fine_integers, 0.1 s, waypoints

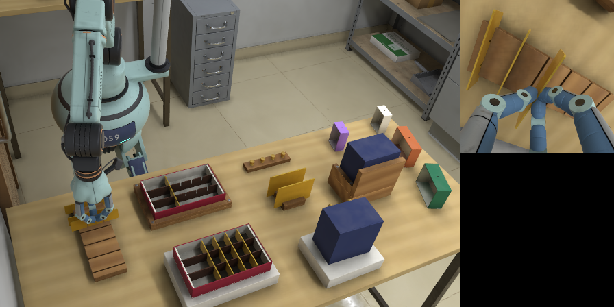R 486 -179 72, 1 -1 -100, 100 -2 1, 0, tips 0 -8 147, 6 5 146, -6 5 145. Camera 1320 -321 1067, -63 38 -68, 44 89 10
48631,-17930,7164,22387,21846,45,0,0,-778,14684,628,479,14583,-563,497,14540

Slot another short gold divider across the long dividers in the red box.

47722,-13012,10164,19139,24818,-61,0,0,579,13886,-778,-510,13582,833,-497,13540
